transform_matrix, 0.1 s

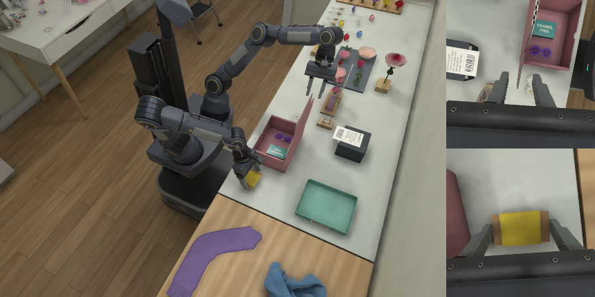R 433 -208 31, 32 -3 -95, -9 -100 0, 89. L 540 142 238, 3 -37 -93, -100 -9 1, 37. Base. Camera 668 -806 1117, -30 50 -81, 88 46 -4
right matrix: 0.943 -0.090 0.321 0.433 -0.084 -0.996 -0.031 -0.208 0.323 0.002 -0.946 0.031; gripper: 0.089
left matrix: 0.084 -0.996 0.028 0.540 -0.923 -0.088 -0.374 0.142 0.375 0.006 -0.927 0.238; gripper: 0.037
base: 0.000 0.000 0.000

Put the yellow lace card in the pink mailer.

right matrix: 0.944 -0.090 0.318 0.436 -0.088 -0.996 -0.020 -0.199 0.318 -0.009 -0.948 0.069; gripper: 0.086
left matrix: 0.084 -0.996 0.028 0.540 -0.923 -0.088 -0.374 0.142 0.375 0.005 -0.927 0.238
